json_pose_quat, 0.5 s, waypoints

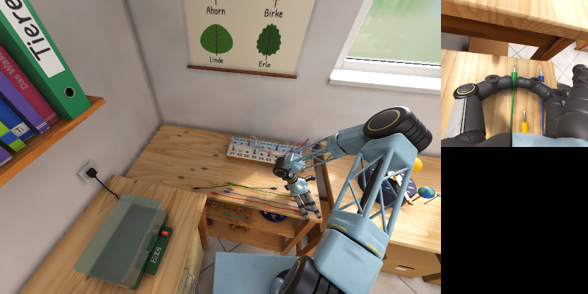R 534 -266 10, -24 -67 -70, -97 19 16, 4, tips 0 -16 158, 30 116 164, 0 12 161, -30 114 166. Base. Camera 21 207 934, 70 4 -72, 5 -100 0
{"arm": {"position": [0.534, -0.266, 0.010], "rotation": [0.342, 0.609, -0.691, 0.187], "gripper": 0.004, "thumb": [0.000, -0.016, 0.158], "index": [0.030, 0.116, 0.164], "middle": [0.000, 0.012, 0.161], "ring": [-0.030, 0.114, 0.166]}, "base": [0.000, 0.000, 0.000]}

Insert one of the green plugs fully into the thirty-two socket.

{"arm": {"position": [0.535, -0.265, 0.025], "rotation": [0.339, 0.608, -0.693, 0.188], "gripper": 0.000, "thumb": [0.000, -0.001, 0.149], "index": [0.030, 0.101, 0.174], "middle": [0.000, -0.011, 0.145], "ring": [-0.030, 0.108, 0.170]}}
